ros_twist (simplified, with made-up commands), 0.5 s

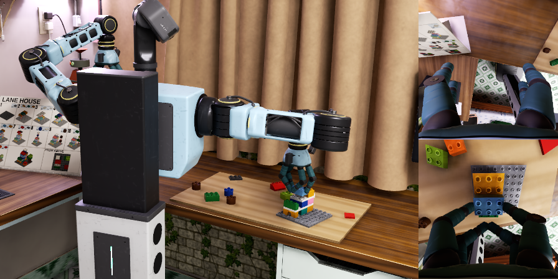R 322 -386 852, -1 -1 -100, -44 -90 1, 41, tips 19 -28 131, 19 30 131, -19 6 125, -19 -6 126. L 452 349 1106, 0 0 -100, 0 -100 0, 112, tips 19 66 131, 19 -66 131, -19 -66 131, -19 66 131. Base. Camera -1283 -651 1453, 91 32 -27, 33 -94 1

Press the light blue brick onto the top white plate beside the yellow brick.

right_twist: {linear: {x: 0.000, y: 0.000, z: -0.016}, angular: {x: 0.00, y: 0.00, z: 0.00}}
right_gripper: {position: 0.026}
right_thumb: {thumb_x: 0.000, thumb_y: 0.000, thumb_z: 0.000}
right_index: {index_x: 0.000, index_y: 0.000, index_z: 0.000}
right_middle: {middle_x: 0.000, middle_y: 0.000, middle_z: 0.000}
right_ring: {ring_x: 0.000, ring_y: 0.000, ring_z: 0.000}
left_twist: {linear: {x: 0.000, y: 0.000, z: 0.000}, angular: {x: 0.00, y: 0.00, z: 0.00}}
left_gripper: {position: 0.112}
left_thumb: {thumb_x: 0.000, thumb_y: 0.000, thumb_z: 0.000}
left_index: {index_x: 0.000, index_y: 0.000, index_z: 0.000}
left_middle: {middle_x: 0.000, middle_y: 0.000, middle_z: 0.000}
left_ring: {ring_x: 0.000, ring_y: 0.000, ring_z: 0.000}
cmd_vel: {linear: {x: 0.000, y: 0.000}, angular: {z: 0.000}}
